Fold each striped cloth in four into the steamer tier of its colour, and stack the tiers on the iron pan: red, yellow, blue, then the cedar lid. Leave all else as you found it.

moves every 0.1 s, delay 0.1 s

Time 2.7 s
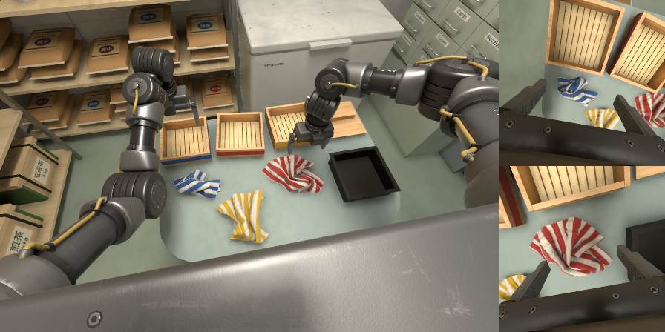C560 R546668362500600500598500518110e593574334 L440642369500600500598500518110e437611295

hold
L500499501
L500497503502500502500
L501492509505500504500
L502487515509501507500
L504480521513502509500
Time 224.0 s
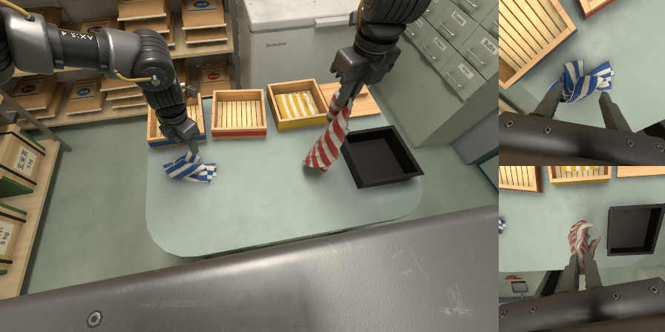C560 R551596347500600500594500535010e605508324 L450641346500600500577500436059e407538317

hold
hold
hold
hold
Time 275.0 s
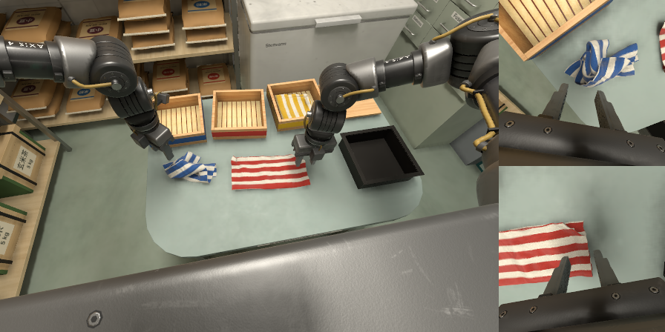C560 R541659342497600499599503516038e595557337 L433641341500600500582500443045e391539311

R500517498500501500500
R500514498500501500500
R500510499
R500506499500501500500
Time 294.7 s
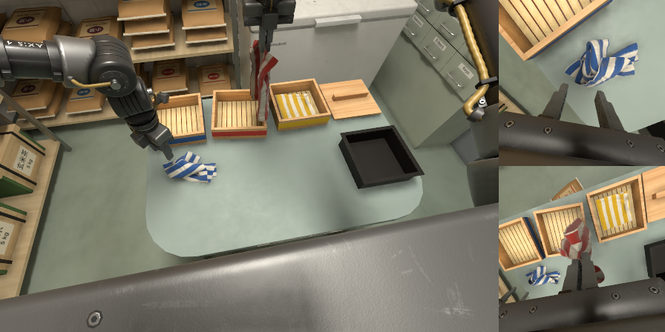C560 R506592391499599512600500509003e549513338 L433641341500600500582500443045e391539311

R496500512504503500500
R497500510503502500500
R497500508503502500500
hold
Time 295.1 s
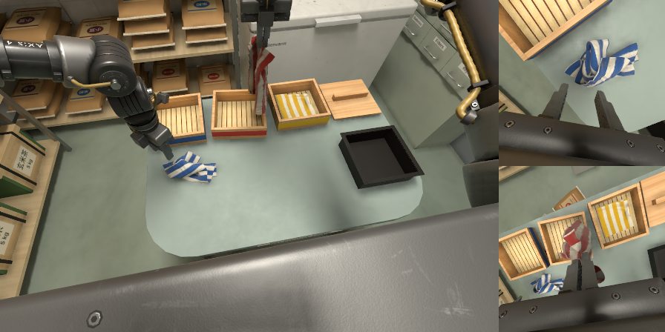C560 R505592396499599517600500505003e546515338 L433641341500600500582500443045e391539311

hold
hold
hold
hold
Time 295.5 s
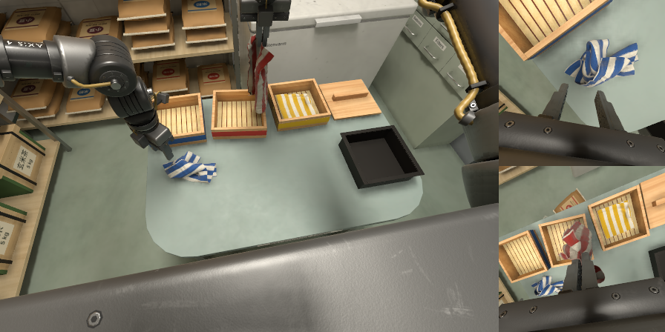C560 R505592396499598518600500505003e545515338 L433641341500600500582500443045e391539311

hold
hold
hold
hold
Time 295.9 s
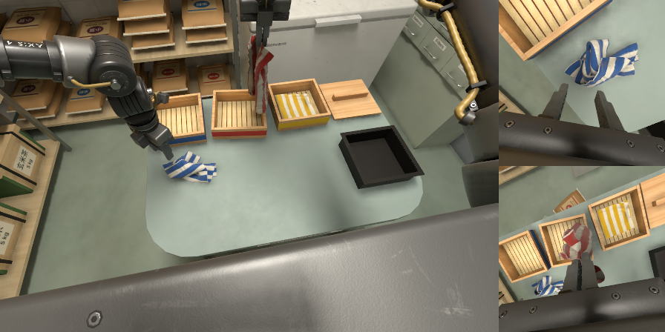C560 R505592396499598518600500505003e546515338 L433641341500600500582500443045e391539311

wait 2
R496500500
R492500500
R488501499499501500500
R487501499
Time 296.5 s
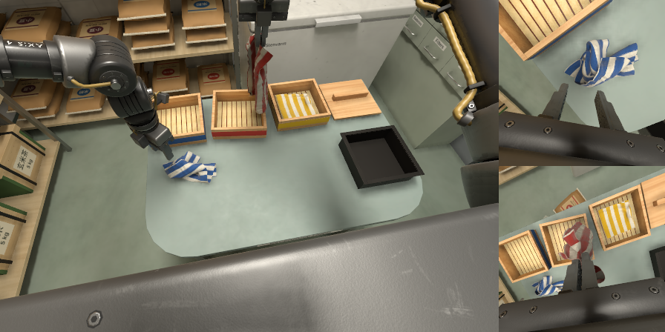C560 R503592396499598518600500505003e543515338 L433641341500600500582500443045e391539311

R486502499
R487502500
R489503500500500501500
R493503500
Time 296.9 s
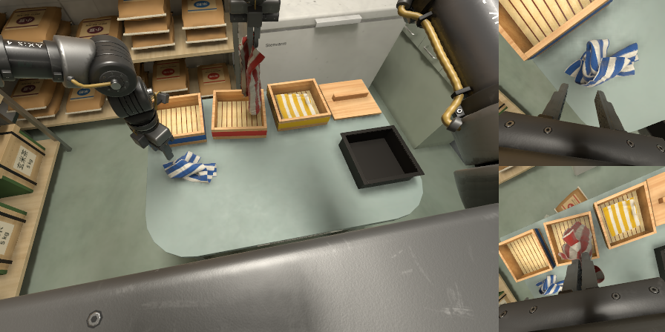C560 R498593396499599517600500504003e537517337 L433641341500600500582500443045e391539311

R496505499
R499507500
R500510500
R500512500
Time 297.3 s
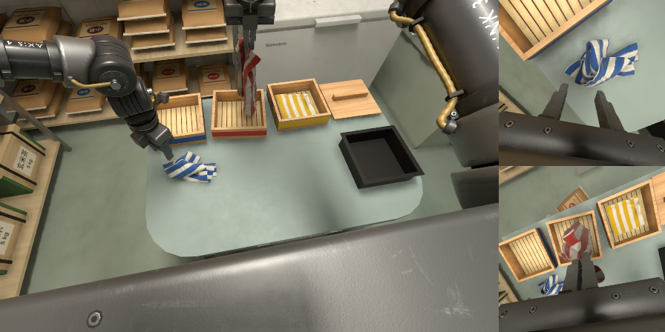C560 R496595396499599517600501504003e537519338 L433641341500600500582500443045e391539311

R500514499
R501514499
R502513500
R502510500
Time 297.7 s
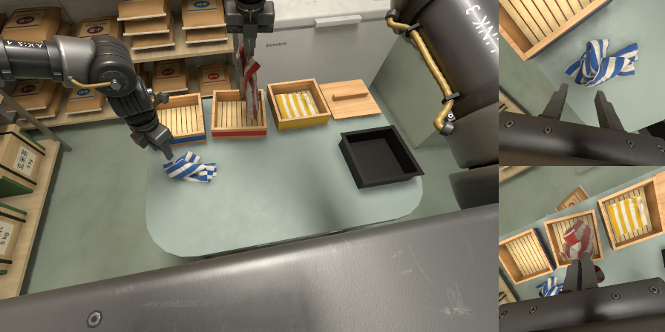C560 R496600396499599517600501504003e538522339 L433641341500600500582500443045e391539311

R503508500
R505507500
R510506500
R513505500
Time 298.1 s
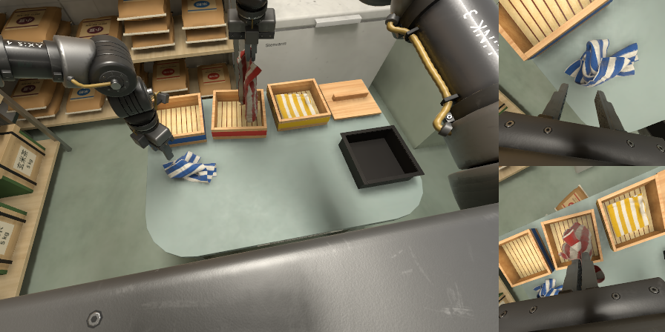C560 R498603396499599517600501504003e540524340 L433641341500600500582500443045e391539311

R517504501
R518504500e517496502
R518504500
R516503500
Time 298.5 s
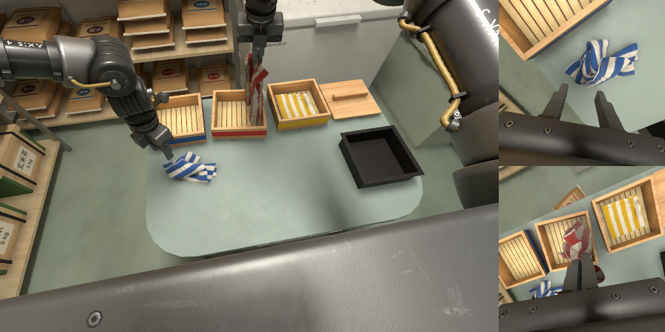C560 R504605396499599517600501504003e547523341 L433641341500600500582500443045e391539311

R514502500
R511502500
hold
R502500500
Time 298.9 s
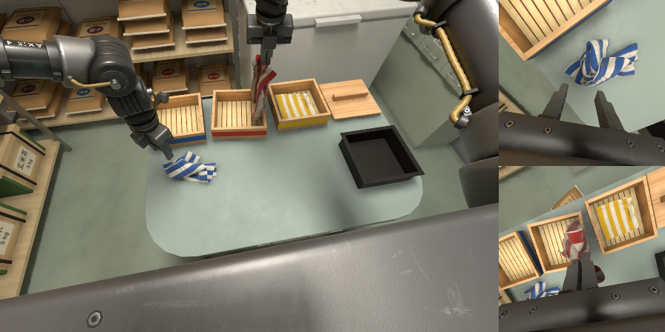C560 R509606397499599517600501504003e551523341 L433641341500600500582500443045e391539311

hold
hold
R500500500
hold
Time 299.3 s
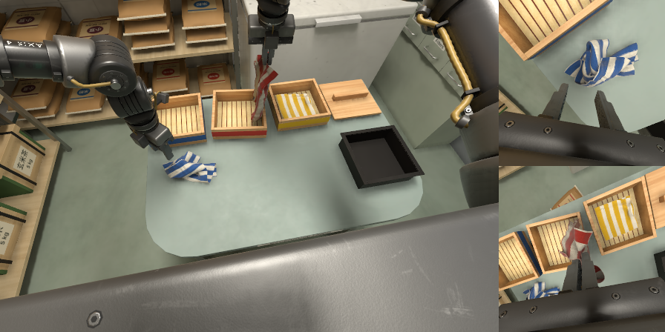C560 R509606397499599517600501504003e551523341 L433641341500600500582500443045e391539311

hold
hold
hold
hold
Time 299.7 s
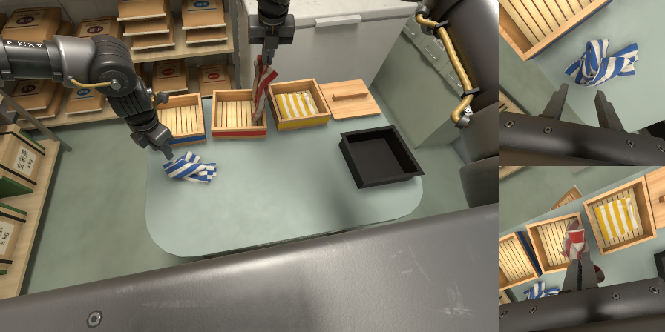C560 R509606397499599517600501504003e551523341 L433641341500600500582500443045e391539311

hold
hold
hold
hold
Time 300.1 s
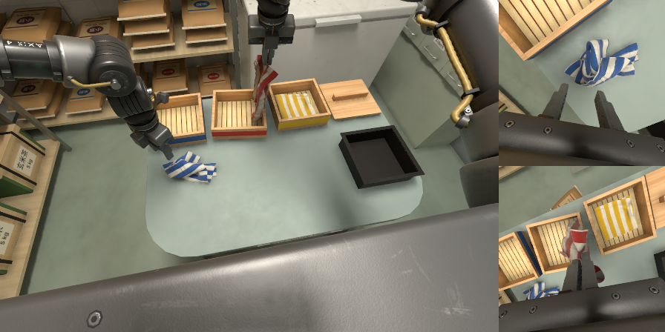C560 R509606397499599517600501504003e551523341 L433641341500600500582500443045e391539311

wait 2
R498501499
R496502499
R494504499500500499500
R492505499
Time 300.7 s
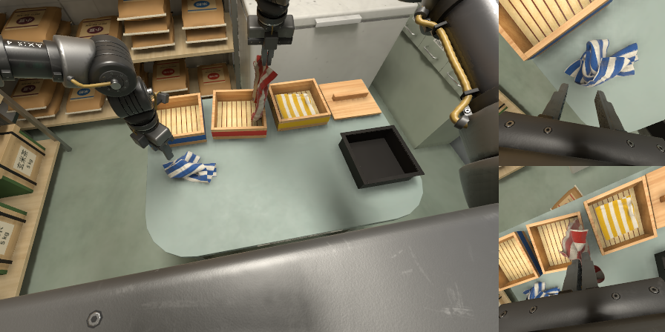C560 R508607396499599517600501504003e550523341 L433641341500600500582500443045e391539311

R491506498
R491505498501500500500
R491505498
R490505498
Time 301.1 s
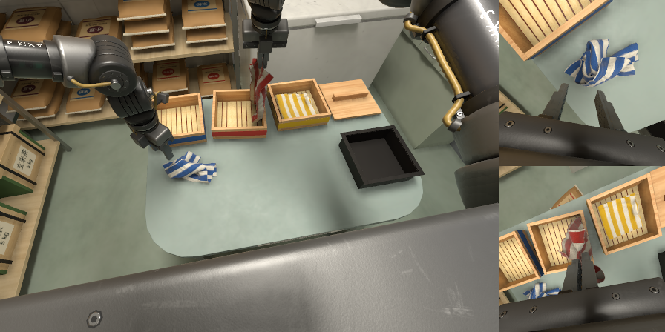C560 R505609396500598517600500504003e547525341 L433641341500600500582500443045e391539311

R488505498
R487504499
R487505499
R488505499
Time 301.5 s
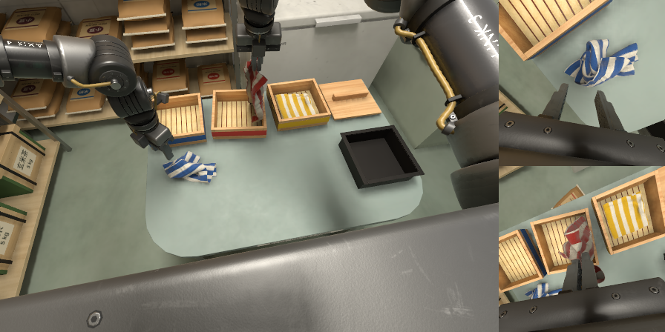C560 R500611395499598518600500504003e542527341 L433641341500600500582500443045e391539311

R488505499
R488505499
R488506500
R488507500
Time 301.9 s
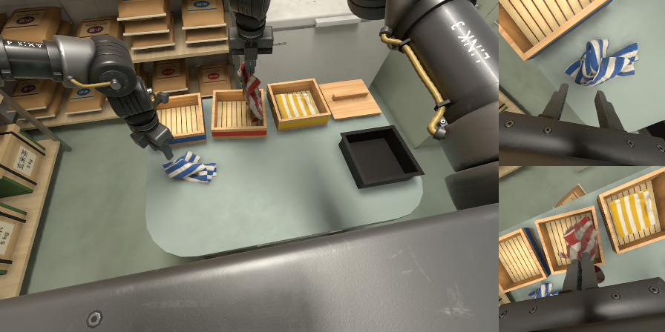C560 R496613395499598518600500504003e538529340 L433641341500600500582500443045e391539311

R488508500
R488509499
R489509499
R489509499
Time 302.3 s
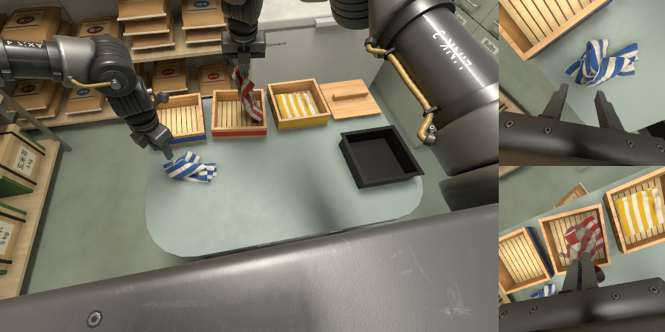C560 R491616395499598517600500504003e533532340 L433641341500600500582500443045e391539311

R489509500
R489510500
R489510499
R489510499
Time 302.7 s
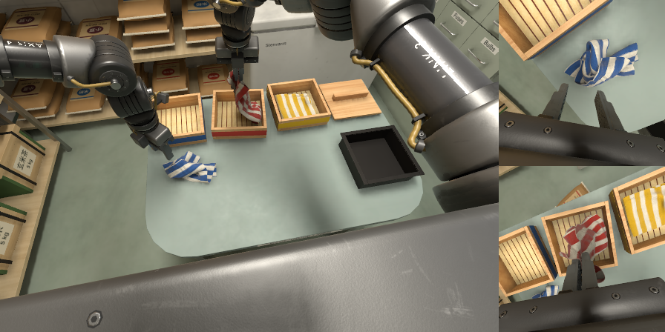C560 R487620395499598518600500504003e527536338 L433641341500600500582500443045e391539311

R490509500
R490510499e486516496
R490511499
R489511499
